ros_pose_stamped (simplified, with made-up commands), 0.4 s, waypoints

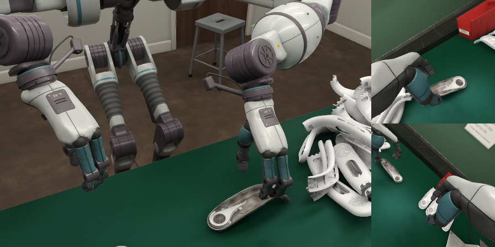R 768 -342 197, -1 -1 -100, 97 26 -1, 50, tips 21 22 153, 30 93 155, 6 93 155. L 858 -5 106, 3 -10 -99, -100 1 -3, 71, tips 21 -12 153, 30 -103 154, 6 -104 155. Camera 1297 -396 655, -73 37 -58, 45 90 1
right_pose: {position: {x: 0.7685, y: -0.3416, z: 0.1968}, orientation: {x: -0.609, y: -0.793, z: 0.004, w: 0.000}}
right_gripper: {position: 0.0503}
right_thumb: {thumb_x: 0.0211, thumb_y: 0.0225, thumb_z: 0.1533}
right_index: {index_x: 0.0299, index_y: 0.0933, index_z: 0.1547}
right_middle: {middle_x: 0.0058, middle_y: 0.0930, middle_z: 0.1545}
left_pose: {position: {x: 0.8582, y: -0.0052, z: 0.1056}, orientation: {x: 0.702, y: -0.710, z: 0.045, w: 0.025}}
left_gripper: {position: 0.0706}
left_thumb: {thumb_x: 0.0214, thumb_y: -0.0124, thumb_z: 0.1533}
left_index: {index_x: 0.0298, index_y: -0.1032, index_z: 0.1544}
left_middle: {middle_x: 0.0059, middle_y: -0.1036, middle_z: 0.1547}

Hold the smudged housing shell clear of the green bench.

right_pose: {position: {x: 0.7684, y: -0.3415, z: 0.1969}, orientation: {x: -0.609, y: -0.793, z: 0.004, w: 0.001}}
right_gripper: {position: 0.0505}
right_thumb: {thumb_x: 0.0213, thumb_y: 0.0223, thumb_z: 0.1533}
right_index: {index_x: 0.0299, index_y: 0.0934, index_z: 0.1542}
right_middle: {middle_x: 0.0058, middle_y: 0.0931, middle_z: 0.1546}
left_pose: {position: {x: 0.8580, y: -0.0083, z: 0.0829}, orientation: {x: 0.702, y: -0.710, z: 0.045, w: 0.025}}
left_gripper: {position: 0.0648}
left_thumb: {thumb_x: 0.0214, thumb_y: -0.0168, thumb_z: 0.1533}
left_index: {index_x: 0.0298, index_y: -0.1002, index_z: 0.1544}
left_middle: {middle_x: 0.0059, middle_y: -0.1026, middle_z: 0.1547}
